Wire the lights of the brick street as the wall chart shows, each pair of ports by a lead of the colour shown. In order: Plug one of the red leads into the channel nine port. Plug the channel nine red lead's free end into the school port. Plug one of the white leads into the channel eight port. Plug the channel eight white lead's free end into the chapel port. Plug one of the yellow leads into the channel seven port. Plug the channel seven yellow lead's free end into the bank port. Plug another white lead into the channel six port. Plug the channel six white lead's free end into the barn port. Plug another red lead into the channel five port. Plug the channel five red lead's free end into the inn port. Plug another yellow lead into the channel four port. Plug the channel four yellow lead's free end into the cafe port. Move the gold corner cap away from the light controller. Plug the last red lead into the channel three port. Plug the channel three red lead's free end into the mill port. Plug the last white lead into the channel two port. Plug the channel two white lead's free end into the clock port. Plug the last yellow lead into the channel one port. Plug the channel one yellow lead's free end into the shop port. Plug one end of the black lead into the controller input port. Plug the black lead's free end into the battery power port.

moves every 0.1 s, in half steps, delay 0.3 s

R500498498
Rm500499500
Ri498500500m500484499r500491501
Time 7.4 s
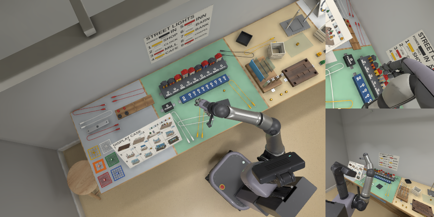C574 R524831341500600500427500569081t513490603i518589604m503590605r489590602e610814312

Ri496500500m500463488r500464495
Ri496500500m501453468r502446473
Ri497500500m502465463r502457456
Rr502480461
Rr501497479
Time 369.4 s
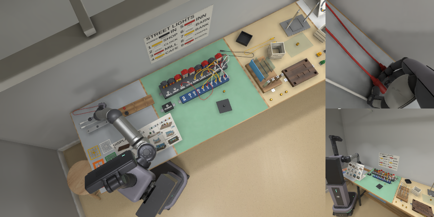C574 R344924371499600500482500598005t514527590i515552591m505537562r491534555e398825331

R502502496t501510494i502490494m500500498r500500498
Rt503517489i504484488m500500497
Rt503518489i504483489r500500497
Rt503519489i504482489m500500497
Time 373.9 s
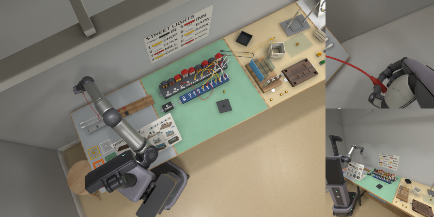C574 R337838378490594531405500470000t514530589i516547591m505538553r491535547e408780319

R483356475535464520500
R482358461533464520500e521472479
R480362447531466521500e519470473
R477366435531466523500e521468469
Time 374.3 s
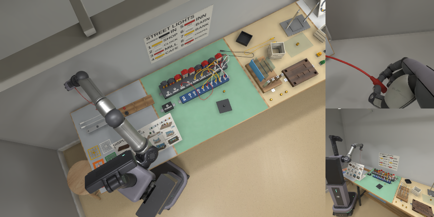C574 R334817379476586544412500452000t514530589i516547591m505538553r491535547e412776317

R475370427531468527500e526468467
R476374421531470529500
R480376419531472531500
R482376419530474533500
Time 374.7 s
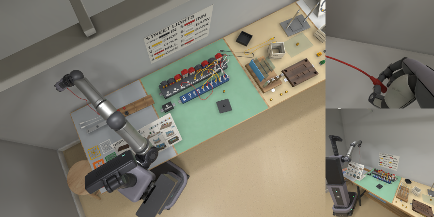C574 R330791370454571552425501433000t514530589i516547591m505538553r491535547e416771313

R484376419530476537500
R486378419530476539500
R486378421530480541500
R488378421530482543500
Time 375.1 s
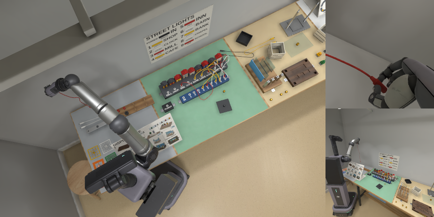C574 R326770358434552554437501422000t514530589i516547591m505538553r491535547e421766308

R488376421528486543500e517486477
R488376421526488541500e507490476
R487384425522490537500e499492480
R487396435520492533500e495496486
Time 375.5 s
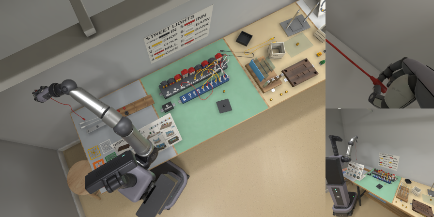C574 R323749345418525552446500416000t514530589i516547591m505538553r491535547e427763304

R490420449515494527500e492498492
R494444466511496519500
R497468480
hold
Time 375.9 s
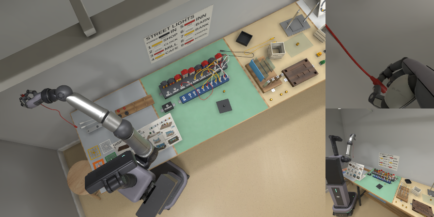C574 R321732335413503550450501413000t514530589i516547591m505538553r491535547e427761301

hold
R500498496500500502500
hold
hold
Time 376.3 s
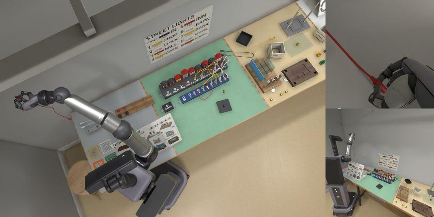C574 R320724330413494548452501412000t514530589i516547591m505538553r491535547e426761300

hold
hold
hold
hold
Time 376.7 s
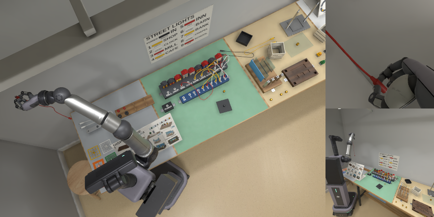C574 R321724330413493548452500412000t514530589i516547591m505538553r491535547e426761300

hold
hold
hold
hold
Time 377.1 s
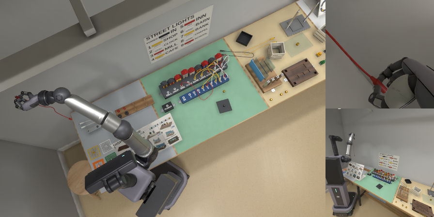C574 R321724330413493548452500412000t514530589i516547591m505538553r491535547e427761300

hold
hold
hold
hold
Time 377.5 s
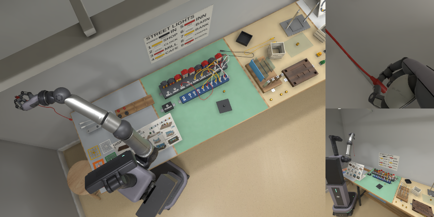C574 R321724330413493548452500412000t514530589i516547591m505538553r491535547e427761300

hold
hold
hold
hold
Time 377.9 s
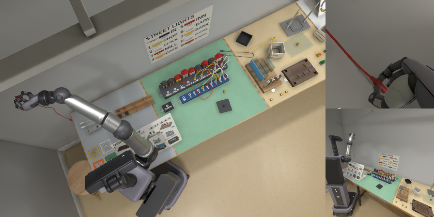C574 R321724330413493548452500412000t514530589i516547591m505538553r491535547e427761300

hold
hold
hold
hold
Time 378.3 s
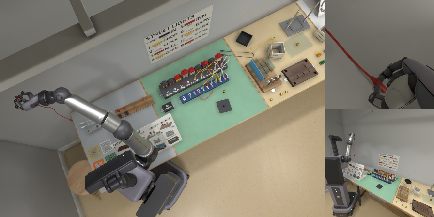C574 R321724330413493548452500412000t514530589i516547591m505538553r491535547e427761300

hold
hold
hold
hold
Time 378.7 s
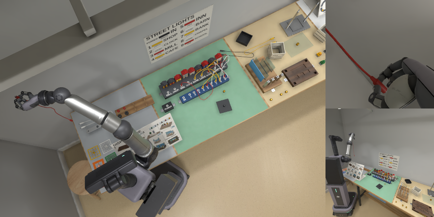C574 R321724330413493548452500412000t514530589i516547591m505538553r491535547e427761300

B497500500
B488499500
B474497500
B460496501
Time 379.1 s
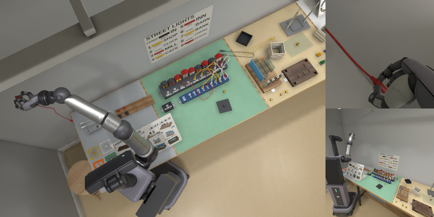C574 R321724330413493548452500412000t514530589i516547591m505538553r491535547e427761300

B450495501
B443495501
B440495501
B442495501
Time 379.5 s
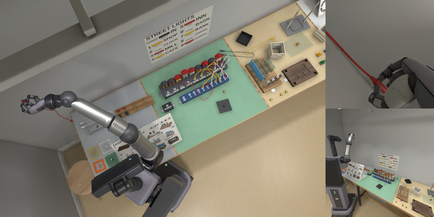C574 R328725326412494548452500412000t514530589i516547591m505538553r491535547e436761295

B448495501
B457496500
B469497500
B483498500
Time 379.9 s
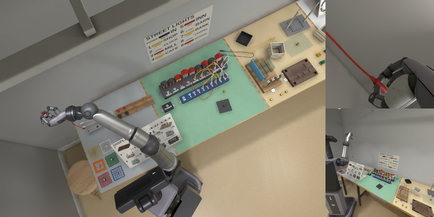C574 R352724313412493548452500412000t514530589i516547591m505538553r491535547e458761283

B494497497
B494492489
B487482477
B478473464
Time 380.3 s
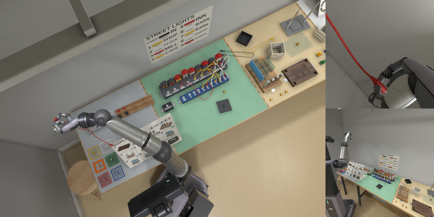C574 R366724305412493548452500412000t514530589i516547591m505538553r491535547e470761277

R528490499 B470465453
B464459444
B460455437
B458453434
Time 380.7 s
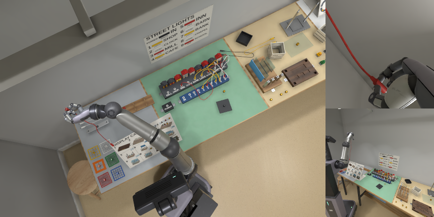C574 R381725319417494555445501417000t514530589i516547591m505538553r491535547e483761280

B458452433
B458452433
B460455437
B464459443
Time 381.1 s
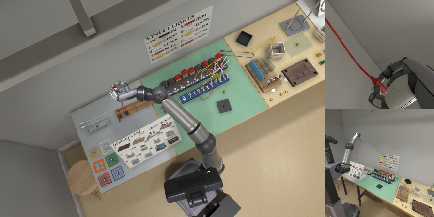C574 R431725343429493570430500428000t514530589i516547591m505538553r491535547e520761285

B470465452
B477473462
B485481474
B492490487
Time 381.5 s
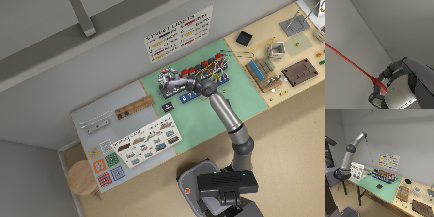C574 R481724356443493582418500442000t514530589i516547591m505538553r491535547e558761282

Rt505519489r500501500
hold
hold
hold
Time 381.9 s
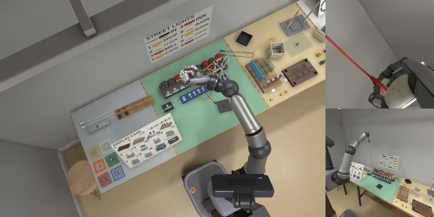C574 R499724357448493585415500448000t514530589i516547591m505538553r491535547e574761279

hold
hold
hold
hold
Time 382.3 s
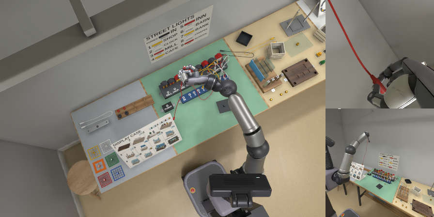C574 R497724358448493585415500448000t516530589i516547591m505538553r491536547e574761279

hold
hold
hold
hold
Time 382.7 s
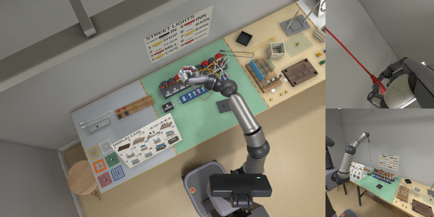C574 R497724358448493585415500448000t517530589i516547591m505538553r491536547e574761279

hold
hold
hold
Rt501518489
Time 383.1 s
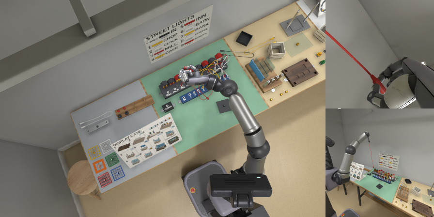C574 R498724358448493585415500448000t517530589i516547591m505538553r491536547e574761279

hold
hold
hold
hold
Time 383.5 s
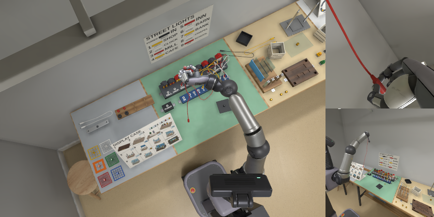C574 R498724358448493585415500448000t516530589i516547591m505538553r491536547e574761279

hold
hold
hold
hold
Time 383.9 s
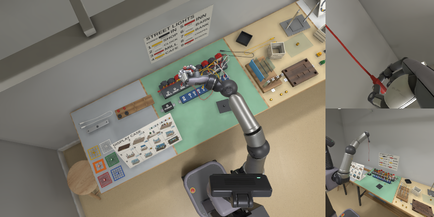C574 R497724358448493585415500448000t515530589i516547591m505538553r491536547e574761279

hold
hold
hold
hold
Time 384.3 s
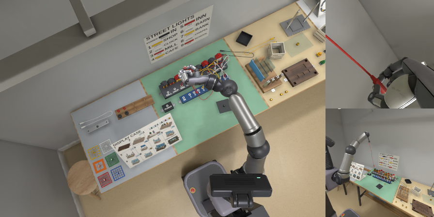C574 R497724358448493585415500448000t515530589i516547591m505538553r491536547e574761279

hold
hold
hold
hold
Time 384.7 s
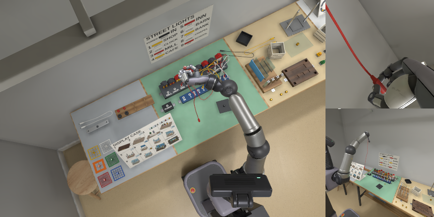C574 R498724358448493585415500448000t515530589i516547591m505538553r491536547e574761279

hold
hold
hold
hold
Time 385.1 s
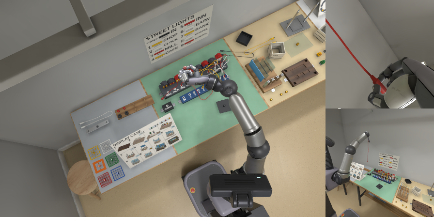C574 R497724358448493585415500448000t515530589i516547591m505538553r491536547e574761279

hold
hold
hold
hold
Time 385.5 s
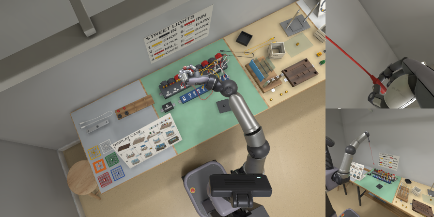C574 R497724358448493585415500448000t515530589i516547591m505538553r491536547e574761279

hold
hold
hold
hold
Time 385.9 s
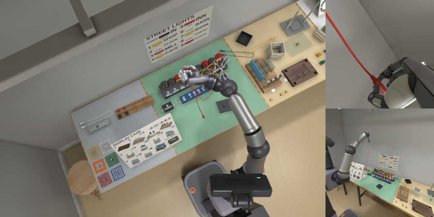C574 R498724358448493585415500448000t515530589i516547591m505538553r491536547e574761279

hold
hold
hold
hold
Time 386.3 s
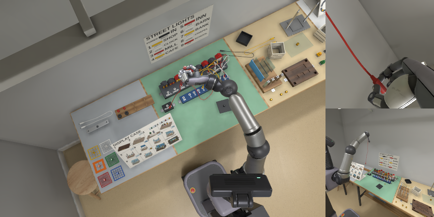C574 R497724358448493585415500448000t515530589i516547591m505538553r491536547e574761279

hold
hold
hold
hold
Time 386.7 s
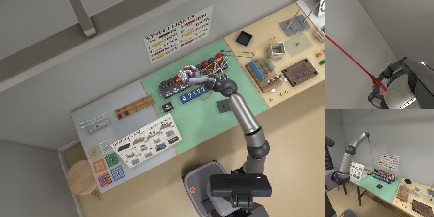C574 R497724358448493585415500448000t515530589i516547591m505538553r491536547e574761279

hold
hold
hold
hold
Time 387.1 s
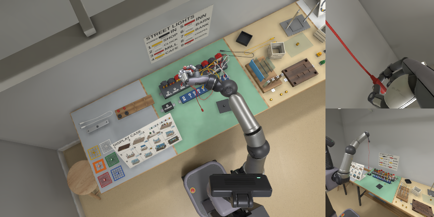C574 R498724358448493585415500448000t515530589i516547591m505538553r491536547e574761279

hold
Ri504482486
hold
hold
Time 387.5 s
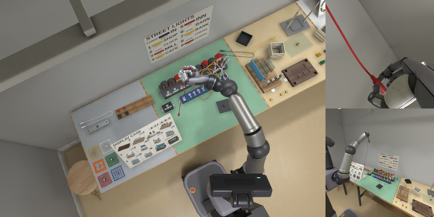C574 R497724358448493585415500448000t515530589i516547591m505538553r491536547e574761279

hold
hold
hold
hold
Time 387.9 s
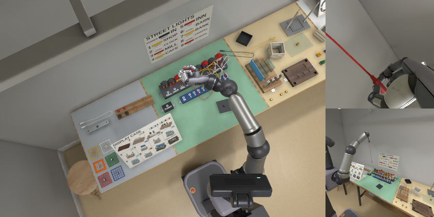C574 R497724358448493585415500448000t515530589i516547591m505538553r491536547e574761279

hold
hold
hold
hold
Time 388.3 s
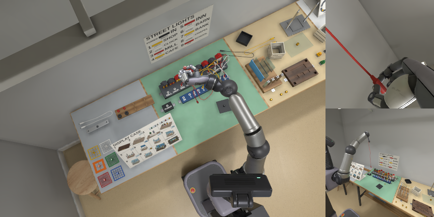C574 R497724358448493585415500448000t515530589i516547591m505538553r491536547e574761279

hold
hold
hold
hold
